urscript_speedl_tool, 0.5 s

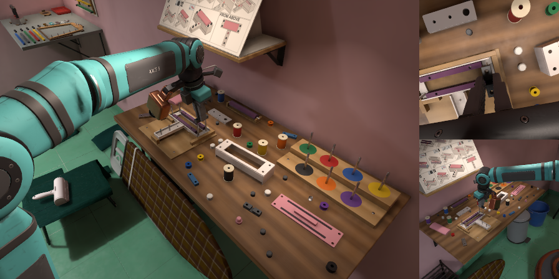R -42 498 739, 14 99 10, 61 -1 -79, 13. Camera 588, -2 63 78, 100 3 0

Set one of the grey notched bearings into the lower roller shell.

speedl(in_tool([0.002, 0.001, -0.002, 0.01, 0.00, -0.01]), a=5)
rq_move(235)
